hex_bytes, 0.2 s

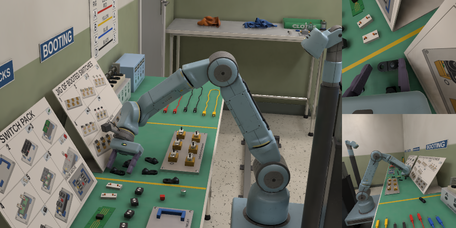R -174 711 1390, -34 64 -69, -90 1 44, 63. Base. Camera 730, 1 36 93, 100 -2 0

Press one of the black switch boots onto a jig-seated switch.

7EF80180F800800800207800800800
